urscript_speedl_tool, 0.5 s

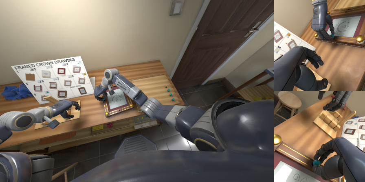R -251 609 323, -1 100 -1, -95 -1 -32, 11, tips 15 34 125, 24 60 126, 6 59 125, -10 42 59, -21 40 54. L -377 539 190, 1 100 0, -30 1 -96, 34, tips 15 -22 124, 24 -71 126, 6 -71 125, -10 -40 66, -21 -39 60. Base. Head -13 57. Camera 1470, 0 84 54, 100 0 0

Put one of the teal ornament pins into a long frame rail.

speedl(in_tool([0.000, -0.001, 0.015, 0.00, 0.00, 0.00]), a=5) # right
rq_move(255) # right
set_thumb([0.000, 0.000, 0.000]) # right
set_index([0.000, 0.000, 0.000]) # right
set_middle([0.000, 0.000, 0.000]) # right
set_ring([0.000, 0.000, 0.000]) # right
set_little([0.000, 0.000, 0.000]) # right
speedl(in_tool([0.000, 0.000, 0.000, 0.00, 0.00, 0.00]), a=5) # left
rq_move(163) # left
set_thumb([0.000, 0.000, 0.000]) # left
set_index([0.000, 0.000, 0.000]) # left
set_middle([0.000, 0.000, 0.000]) # left
set_ring([0.000, 0.000, 0.000]) # left
set_little([0.000, 0.000, 0.000]) # left
set_base([0.000, 0.000, 0.000])
set_head([0.00, 0.00])
